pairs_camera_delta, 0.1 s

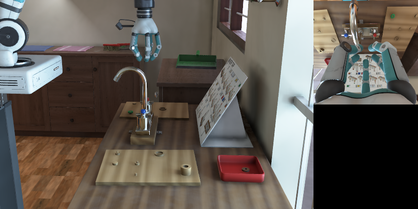R -45 -185 1423, 0 95 30, 85 -16 51, 33, tips 0 -25 147, 24 -8 147, 14 20 147, -14 20 146, -24 -8 147. Base. Camera 1352, 0 -95 -30

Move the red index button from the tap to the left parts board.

position x=+3 y=+17 z=+46 rotation rx=+0.3 ry=+0.0 rz=+0.0 grip=+1 thumb thumb_x=+0 thumb_y=-1 thumb_z=+0 index index_x=+0 index_y=+0 index_z=+0 middle middle_x=+0 middle_y=+0 middle_z=+0 ring ring_x=+0 ring_y=+0 ring_z=+0 little little_x=+0 little_y=+0 little_z=+0 | base forward=+0 left=+0 turn_left=+0.0
